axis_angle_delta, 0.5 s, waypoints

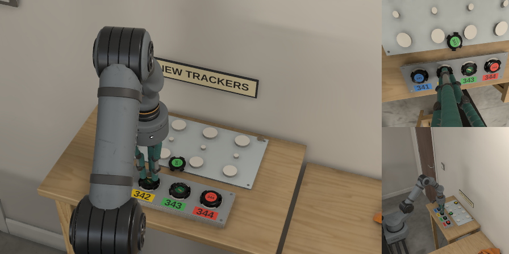R 569 164 47, 1 -1 -100, 59 -81 1, 18. Base. Camera -304 -238 1104, 69 23 -69, 33 -94 1

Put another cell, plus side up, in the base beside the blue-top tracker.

position: -0.4 0.1 -0.6; rotation: -0.01 1.00 -0.09 0.4; gripper: 0.9
base: 0.0 0.0 0.0
